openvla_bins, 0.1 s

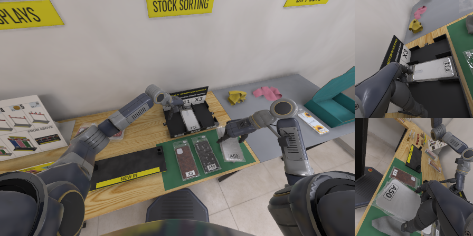R 240 108 552, 0 60 80, -100 1 -1, 59, tips 15 -3 124, 15 97 126, 6 45 63, -11 43 56, -22 41 51. L -2 -32 724, 0 60 80, -74 54 -41, 70, tips 15 12 123, 16 -102 125, 6 -44 73, -10 -40 63, -22 -40 58. Base. Head 0 53. Camera 655, 0 -60 -80

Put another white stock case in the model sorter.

113 121 137 128 126 125 117 128 128 128 128 128 128 128 128 128 128 128 128 128 128 128 112 130 127 128 112 107 186 128 128 128 128 128 128 128 128 128 128 128 129 129 128 129 128 128 128 128 128
